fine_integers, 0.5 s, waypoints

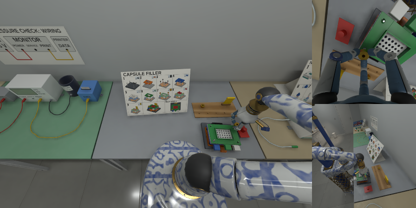R 311 -305 122, -1 -6 -100, 6 100 -6, 21, tips 0 -20 146, 16 9 146, -16 9 146. Base. Head 0 55. Camera 12 151 750, 57 0 -82, 0 -100 0
31094,-30515,12161,-919,-31326,968,2137,0,-1955,14641,1601,948,14607,-1564,871,14618,0,0,0,-16,9602

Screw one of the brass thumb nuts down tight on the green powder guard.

31059,-30560,10886,-935,-31322,951,591,0,-924,14187,501,147,14007,-498,108,14009,-13,21,-1,-11,9599
